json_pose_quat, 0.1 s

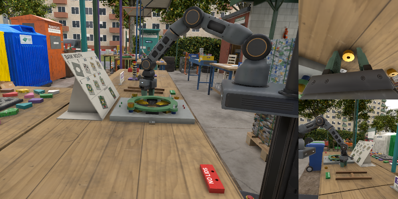R 584 -69 18, 0 -1 -100, -46 -89 1, 45. Base. Camera 222 1007 302, 30 -92 -26, -95 -32 3
{"arm": {"position": [0.584, -0.069, 0.018], "rotation": [0.005, 0.972, -0.236, 0.000], "gripper": 0.045}, "base": [0.000, 0.000, 0.000]}

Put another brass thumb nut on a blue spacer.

{"arm": {"gripper": 0.019}}
